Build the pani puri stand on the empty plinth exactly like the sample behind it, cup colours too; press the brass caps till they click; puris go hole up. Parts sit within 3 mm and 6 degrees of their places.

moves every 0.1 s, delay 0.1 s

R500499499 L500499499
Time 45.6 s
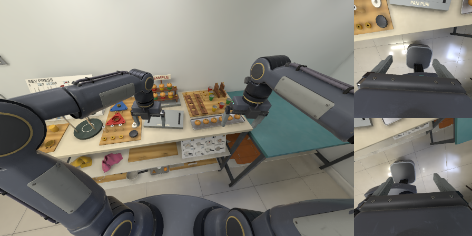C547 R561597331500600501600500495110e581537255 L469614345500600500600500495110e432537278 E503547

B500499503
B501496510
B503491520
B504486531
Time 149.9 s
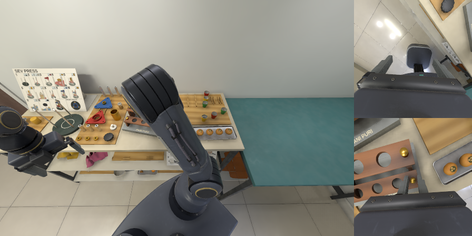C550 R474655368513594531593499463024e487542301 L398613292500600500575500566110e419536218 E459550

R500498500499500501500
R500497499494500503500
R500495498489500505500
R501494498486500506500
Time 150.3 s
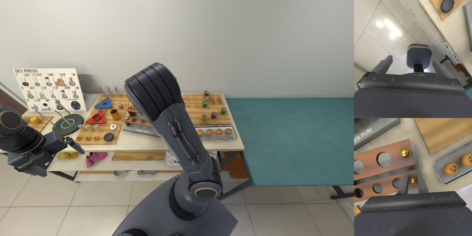C550 R474654368512595528593499463024e489541303 L398613292500600500575500566110e419536218 E459550

R500493498486500506500
R499493497486500506500
R499493497486500505500
R500495498491500503500
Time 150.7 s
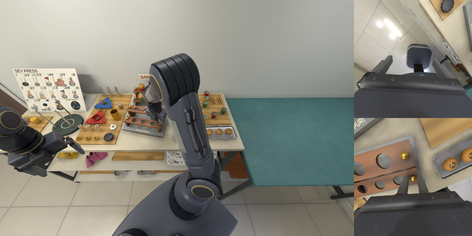C550 R473651367502600504593500463024e501541314 L398613292500600500575500566110e419536218 E459550

hold
hold
R500500499500500501476
hold
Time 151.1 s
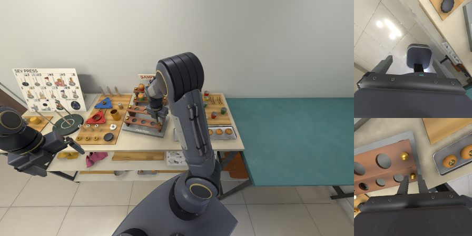C550 R473650367501600499593499463024e502541315 L398613292500600500575500566110e419536218 E459550

hold
R501499499
hold
hold
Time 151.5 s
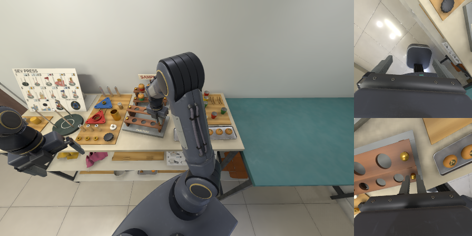C550 R473650367500600499593500463002e502541315 L398613292500600500575500566110e419536218 E459550

R501501499
R501505499
R500509499
R500511499
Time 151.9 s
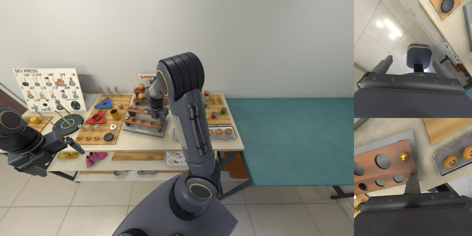C550 R473652367500600499593500463000e501541316 L398613292500600500575500566110e419536218 E459550

R501516499
R502516499
hold
hold
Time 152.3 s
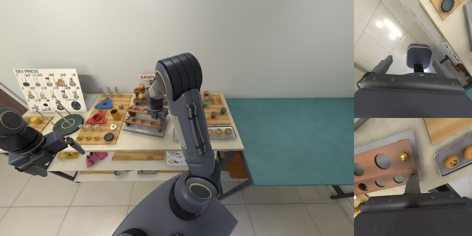C550 R473652368499600500593501463000e501542317 L398613292500600500575500566110e418536219 E459550

hold
R502503499
R504489501500500499510
R514476509500500500507
R526468516500500500511
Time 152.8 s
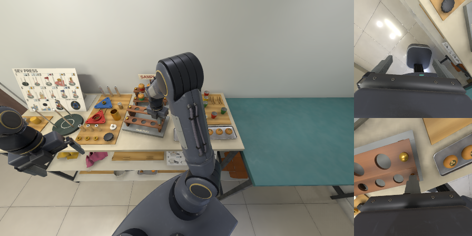C550 R473650367500600500593499463000e502541315 L398613292500600500575500566110e419536218 E459550

R537478523
R540492527500500500517
R542501528
R542504528500500500511
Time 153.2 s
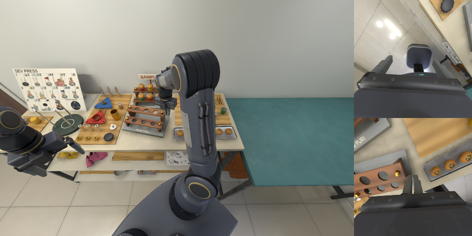C550 R487642377500600499593499463012e511539317 L398613292500600500575500566110e419536218 E459550

R542505528
R542505528501500500506
R543505528
R541504527500500500507
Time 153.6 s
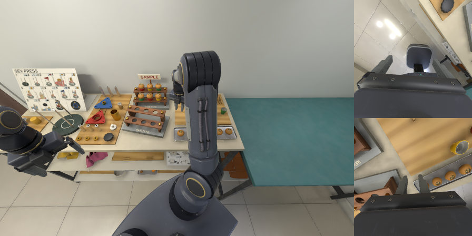C550 R506644390500600499593500463029e514543325 L398613292500600500575500566110e419536218 E459550

R541504528
R542505528500500500506
R542505527
R542505527501500500505
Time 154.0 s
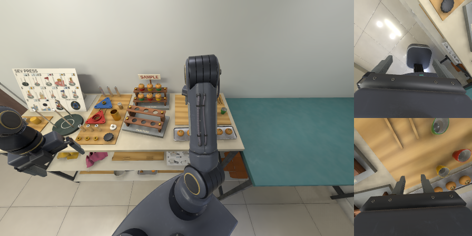C550 R524646402500600499593500463042e518550335 L398613292500600500575500566110e419536218 E459550

R542505528
R541507528501501500506
R538510525
R532513521
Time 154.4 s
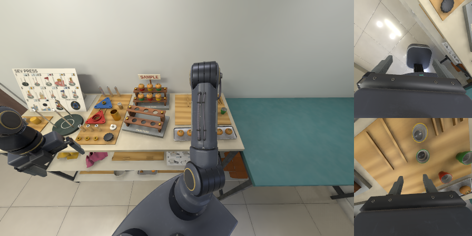C550 R542649415500600499593500463053e524560345 L398613292500600500575500566110e419536218 E459550

R522515514
R511514506
R503508501
hold
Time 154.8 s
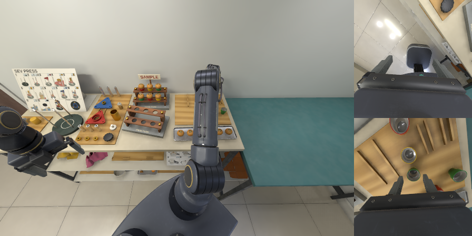C550 R552656422500600499593500463053e529570352 L398613292500600500575500566110e418536218 E459550

R500499499
hold
R500500498
R500506497
R500512497e496506504
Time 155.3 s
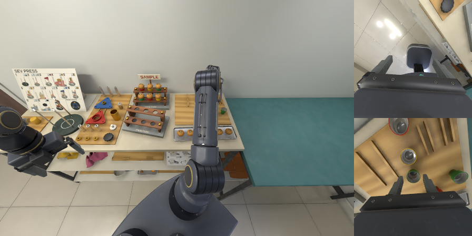C550 R552656422500600500593500463053e529570352 L398613292500600500575500566110e418536218 E459550

R500514498
R500512499
R500506498
hold
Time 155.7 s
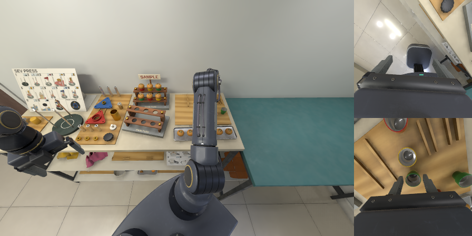C550 R553662421500600500593500463053e528572354 L398613292500600500575500566110e419536218 E459550

hold
R500498499500499500485
hold
hold
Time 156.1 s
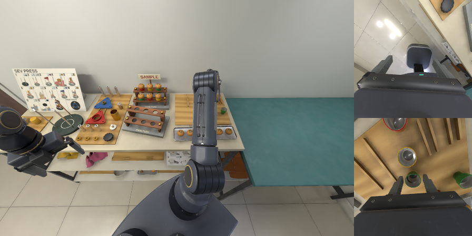C550 R552663421500600500593500463053e528572354 L398613292500600500575500566110e419536218 E459550

hold
hold
hold
hold
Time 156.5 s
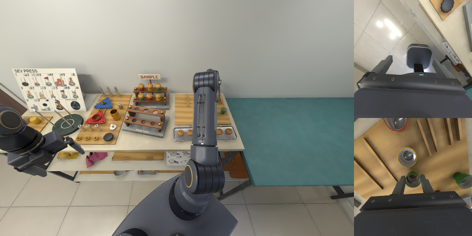C550 R552663421500600500593500463040e528573354 L398613292500600500575500566110e419536218 E459550

hold
R500499499500500500497
R500497499
R499485498
R497470496
R492457492
R486454486500501500500
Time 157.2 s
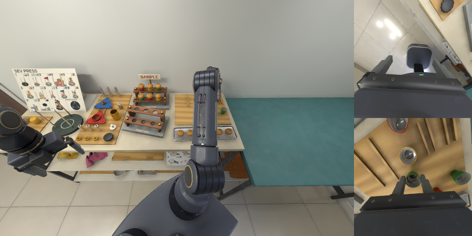C550 R552656421500600500593500463040e528569352 L398613291500600500575500566110e418536218 E459550

R476458478500503500500
R468468470500504500500
R464480466500504500500
R461488464500504500500
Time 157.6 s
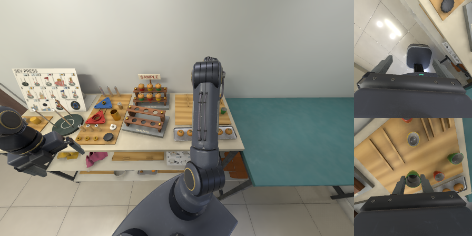C550 R542640412500600500592500460040e524555341 L398613292500600500575500566110e419536218 E459550

R461492464500504500500
R458493463500504500500
R457493466499504500500
R456493470499504500500
